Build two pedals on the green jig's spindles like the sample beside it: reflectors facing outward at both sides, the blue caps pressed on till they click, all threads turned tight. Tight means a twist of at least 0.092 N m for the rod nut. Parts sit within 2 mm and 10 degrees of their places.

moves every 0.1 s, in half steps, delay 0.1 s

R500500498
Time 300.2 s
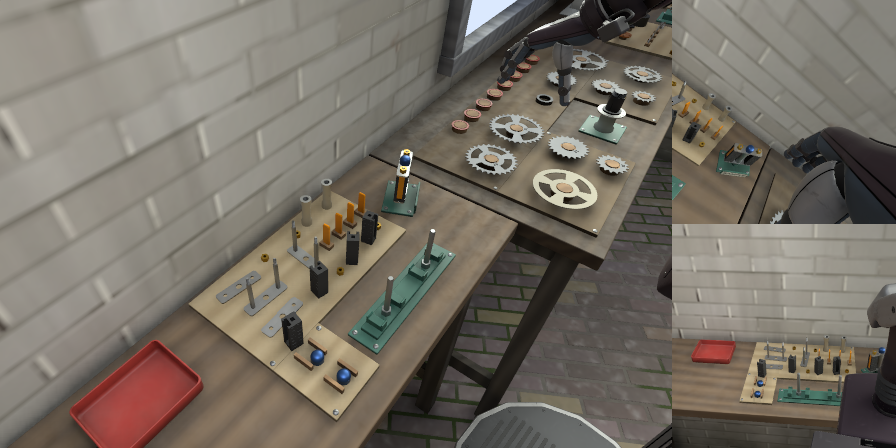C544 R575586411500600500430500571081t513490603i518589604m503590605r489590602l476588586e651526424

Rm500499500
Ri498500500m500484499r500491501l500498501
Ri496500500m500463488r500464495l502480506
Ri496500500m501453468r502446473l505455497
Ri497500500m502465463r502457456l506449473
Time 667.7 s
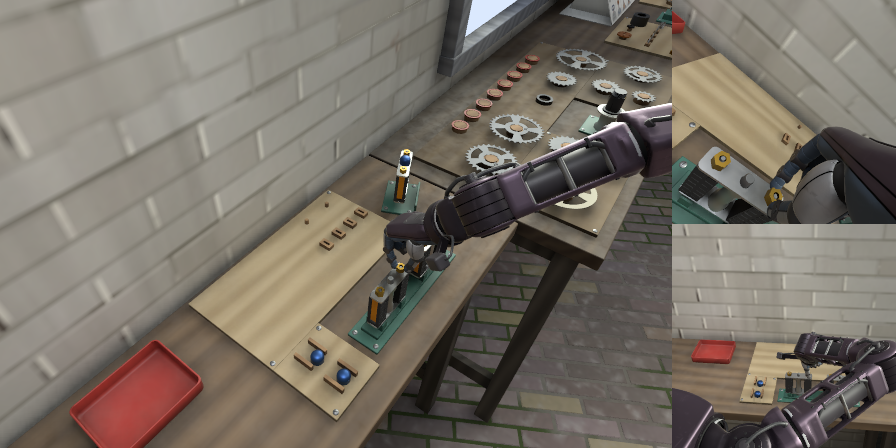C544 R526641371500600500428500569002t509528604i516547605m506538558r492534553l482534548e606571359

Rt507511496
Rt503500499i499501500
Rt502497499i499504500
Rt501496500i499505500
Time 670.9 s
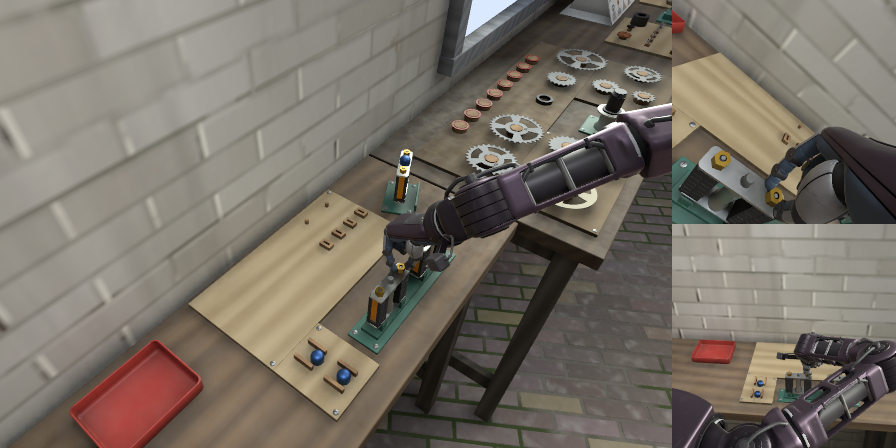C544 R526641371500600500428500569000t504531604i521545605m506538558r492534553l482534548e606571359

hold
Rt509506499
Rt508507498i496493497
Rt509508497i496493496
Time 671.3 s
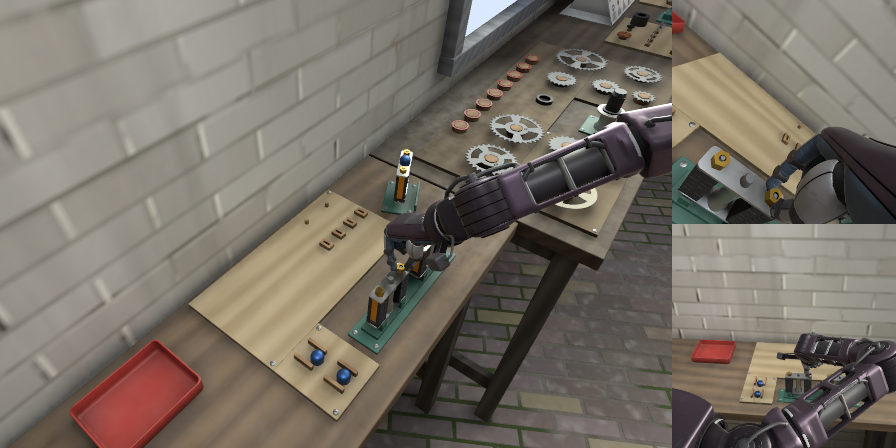C544 R526641371500600500428500569000t506530604i520545606m506538558r492534553l482534548e606571359

Ri496492496
Rt508510496
Rt508510496
Ri500491497
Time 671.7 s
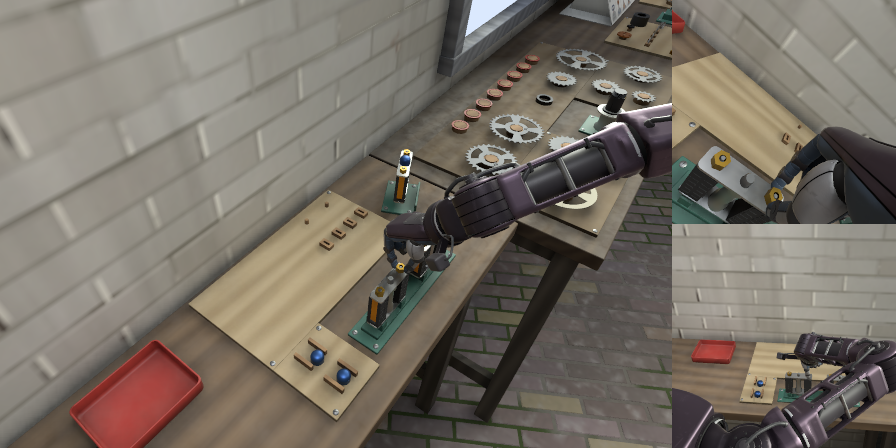C544 R526641371500600500428500569003t511527604i515547605m506538558r492534553l482534548e606571359

Rt503499500i498502500
Rt502496500i498505500
Ri498505500
Rt497498500i502503500
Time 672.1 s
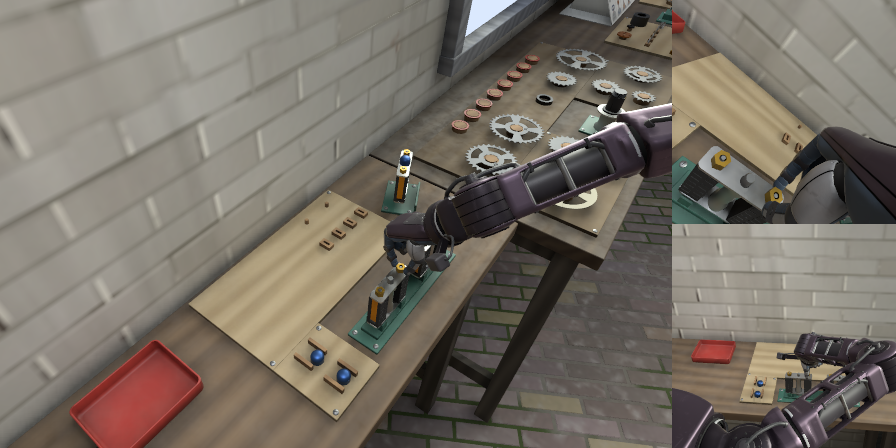C544 R526641371500600500428500569007t513525604i513551606m506538558r492534553l482534548e606571359

Rt492501500i507500500
Rt489504500i510497500
Rt491505500i509495500
Rt497507499i503494499
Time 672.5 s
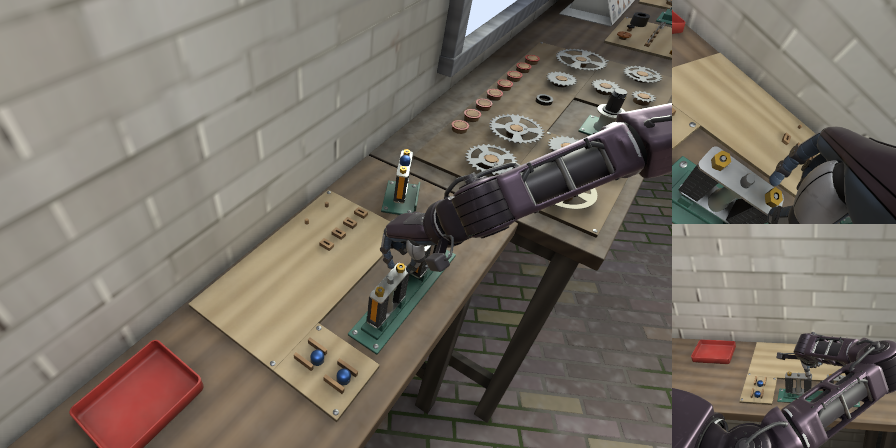C544 R526641371500600500428500569006t504526604i521551606m506538558r492534553l482534548e606571359

Rt504509499i497491498
Rt508510499i494489497
Rt510506500i496493498
Rt509506499
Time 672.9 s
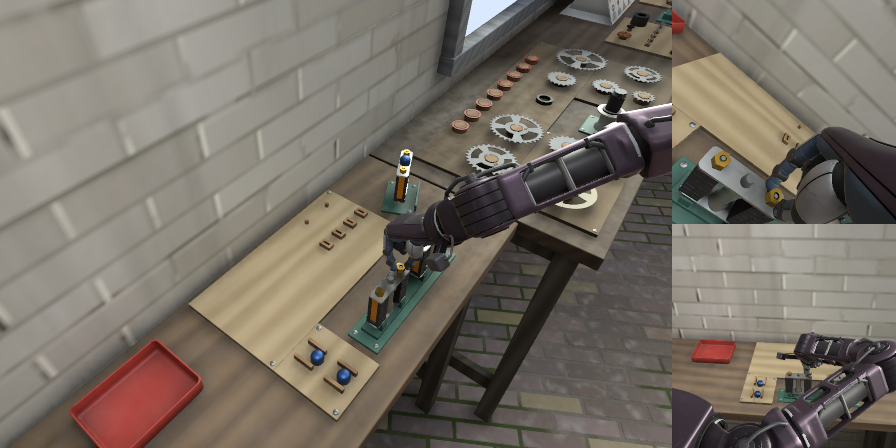C544 R526641371500600500428500569000t504531604i521545605m506538558r492534553l482534548e606571359

hold
Rt508507498i497493497
Rt508507497i496493496
Rt509508497i496492496
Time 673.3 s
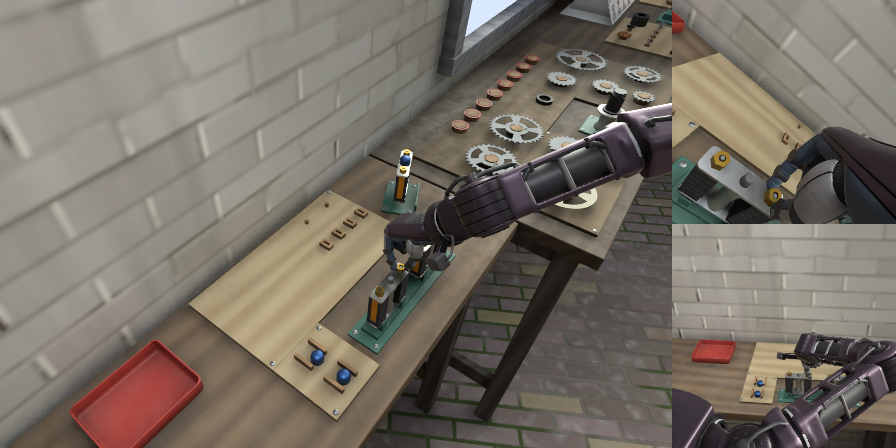C544 R526641371500600500428500569001t507529604i518547606m506538558r492534553l482534548e606571359

Ri497492496
Rt508510497
hold
Rt503500499i498501500
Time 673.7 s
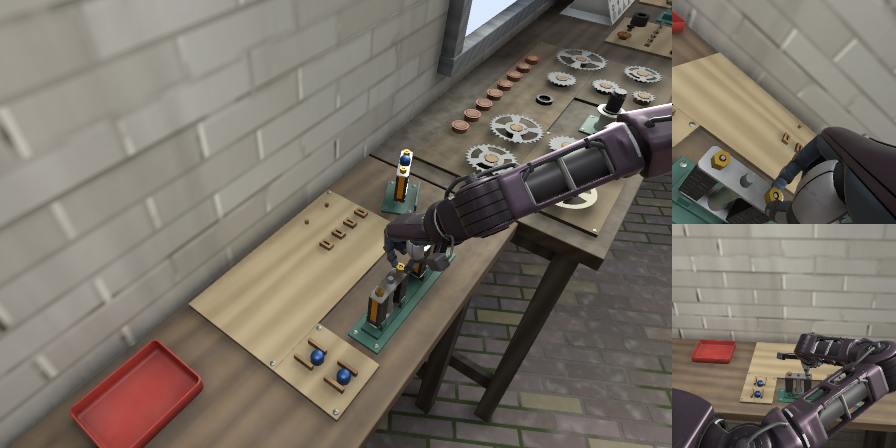C544 R527641371500600500428500569003t511528604i514548605m506538558r492534553l482534548e606571359

Rt503497499i499504500
Rt503496499i499505500
Rt499497500i501504500
Rt494499500i505501500
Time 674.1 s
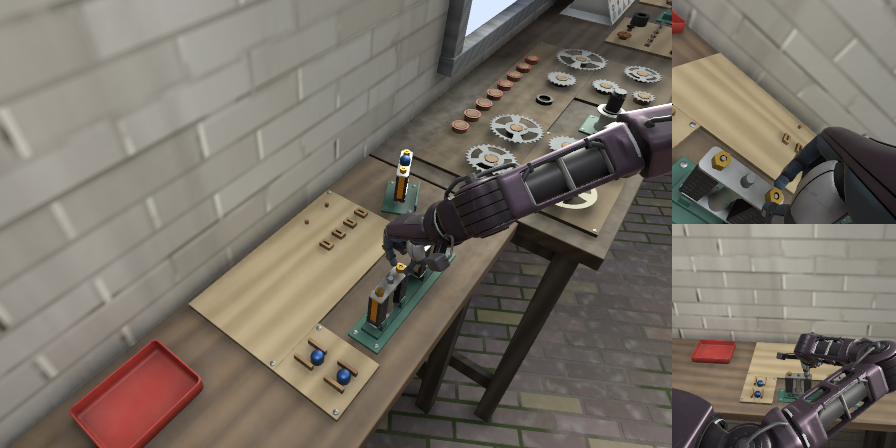C544 R526641371500600500428500569008t514524604i513552605m506538558r492534553l482534548e606571359

Rt490503500i509497500
Rt490505500i510495500
Rt494506500i505494500
Rt501508500i499493499
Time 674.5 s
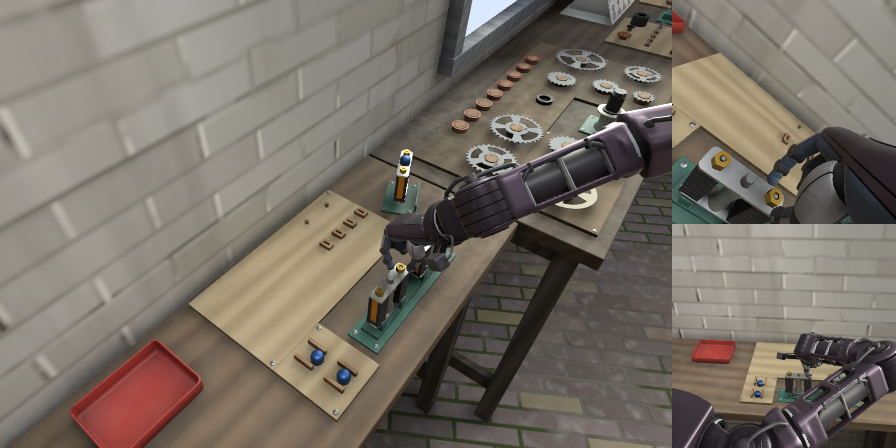C544 R526641371500600500428500569003t502527604i524549605m506538558r492534553l482534548e606571359

Rt507510499i495490497
Rt509510499i495490497
Rt509506499i496493498
hold
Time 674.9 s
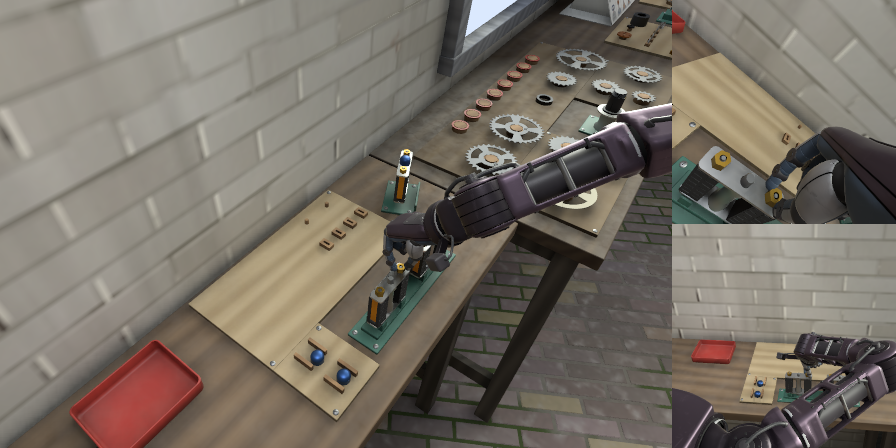C544 R526641371500600500428500569000t504531604i521545605m506538558r492534553l482534548e606571359

Rt509506498i497493497
Ri497493496
Rt509508497i497492496
Rt508509497i497492497
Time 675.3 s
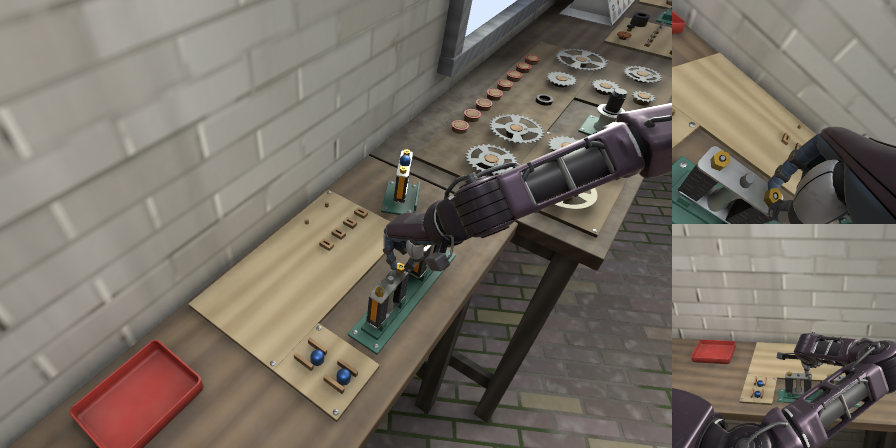C544 R526641371500600500428500569001t508528604i518547605m506538558r492534553l482534548e606571359

hold
Rt507511497
Rt506511496i499490496
Rt503498499i498502499
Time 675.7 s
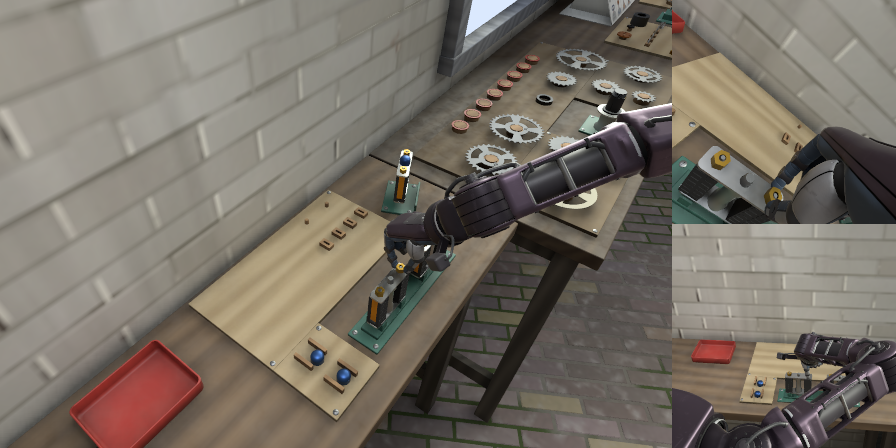C544 R527641371500600500428500569003t511528604i515548606m506538558r492534553l482534548e606571359

Rt502496500i498505500
Rt501496500i500505500
Rt496498500i503503500
Rt491501500i508499500
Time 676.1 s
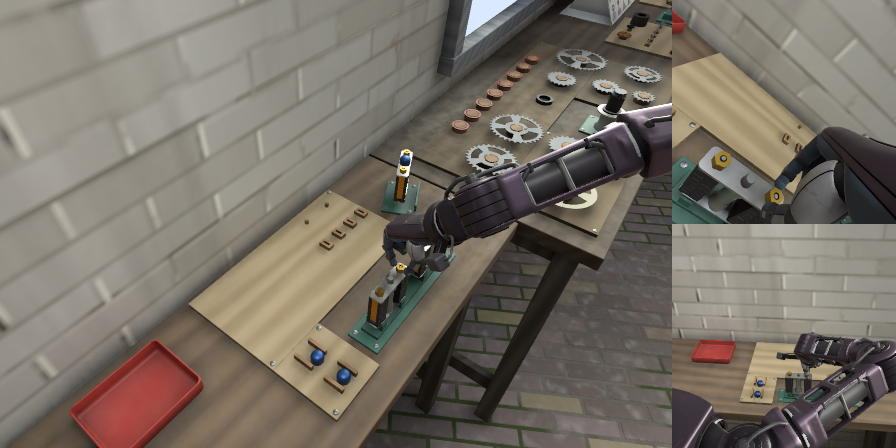C544 R526641371500600500428500569009t513524604i513552605m506538558r492534553l482534548e606571359

R501500498t489504500i510496500
Rt492506500i507494500
Rt499507499i502493499
Rt506509499i497491498
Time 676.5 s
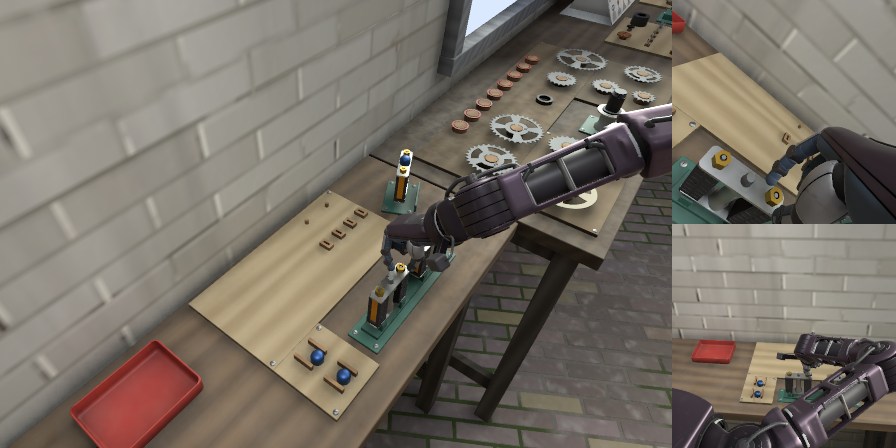C544 R527641371500600500428500569003t502528604i523548606m506538558r492534553l482534548e606571359

Rt509510498i495490497
Rt509506500i496493498
Rt508506499
Rt508506499i496493497
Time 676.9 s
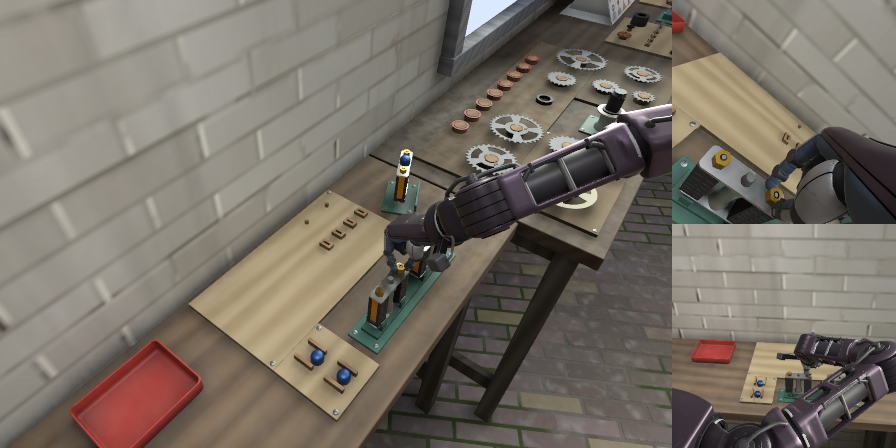C544 R527641371500600500428500569000t505531604i521545606m506538558r492534553l482534548e606571359

Rt508507498
Rt508507497i496492496
Rt509508497i497492496
Rt508509496i497491496
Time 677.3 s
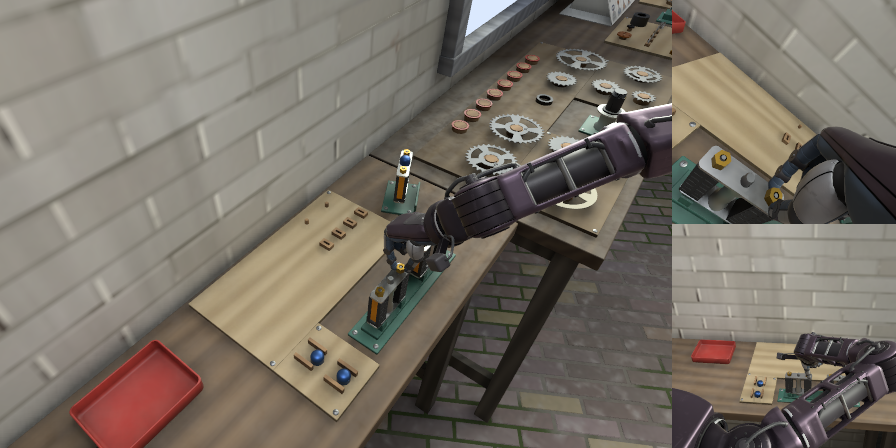C544 R527641371500600500428500569001t508528604i517547606m506538558r492534553l482534548e606571359

hold
hold
Rt502500500i499501500
Rt502497500i499504500
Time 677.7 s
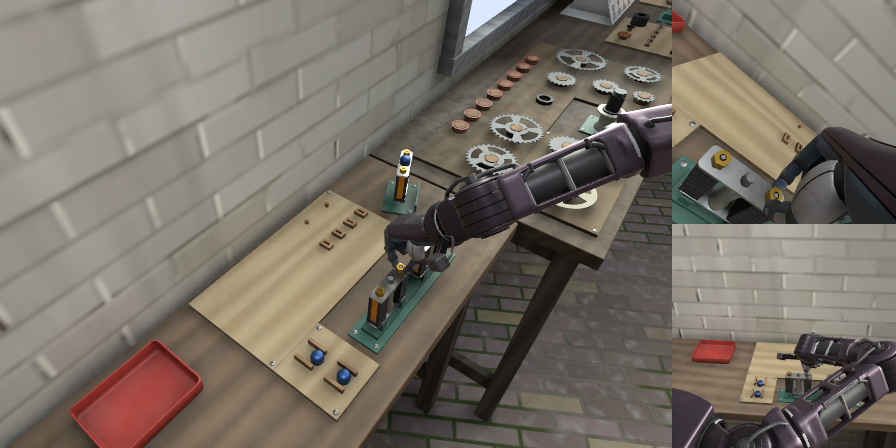C544 R527642371500600500428500569003t512527604i514548605m506538558r492534553l482534548e606571359

Rt501496500i499505500
Rt498497500i502503500
Rt493500500i507501500
Rt490503500i510497500
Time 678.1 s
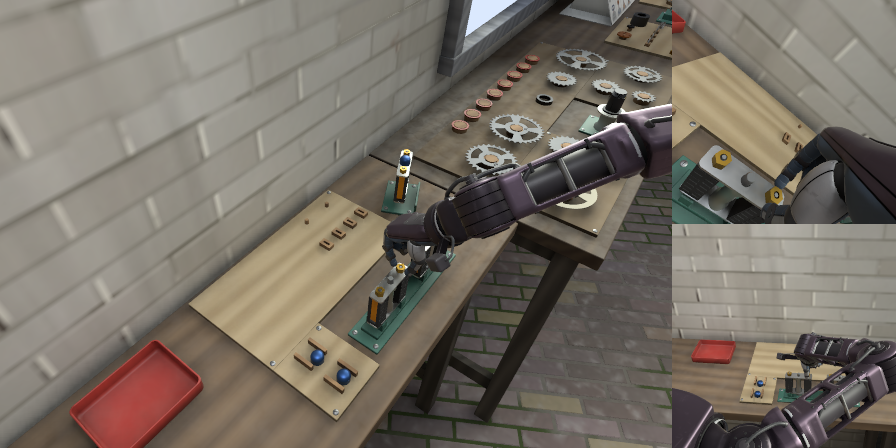C544 R527642371500600500428500569009t512523604i514553605m506538558r492534553l482534548e606571359

Rt490505500i509495500
Rt496506500i504494500
Rt503509499i498492498
Rt508510499i495490497
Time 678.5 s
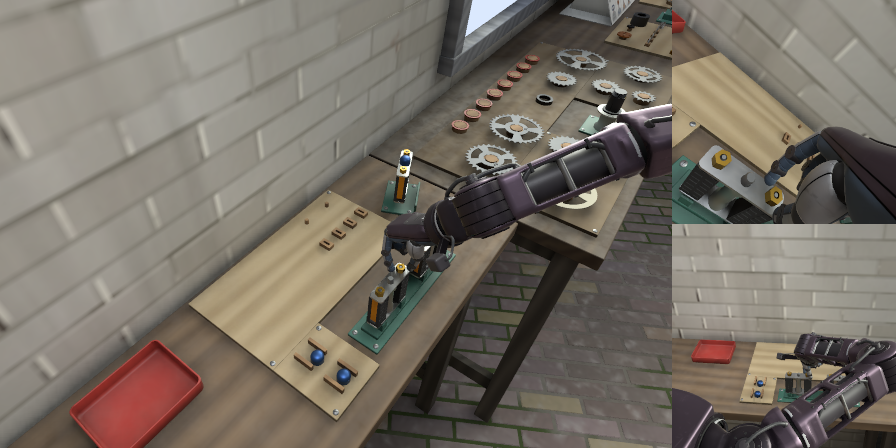C544 R527641371500600500428500569001t502529604i524547606m506538558r492534553l482534548e606571359

Rt509507499i495492497
hold
Rt508506499
Rt508507498i497493497
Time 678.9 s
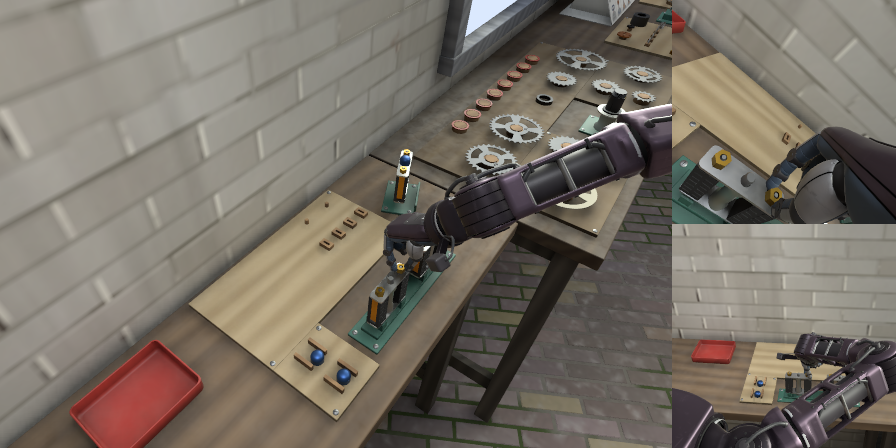C544 R527641371500600500428500569000t506530604i520545605m506538558r492534553l482534548e606571359

Rt508507497i496493497
Rt509508497
Ri496492497
Rt508510497
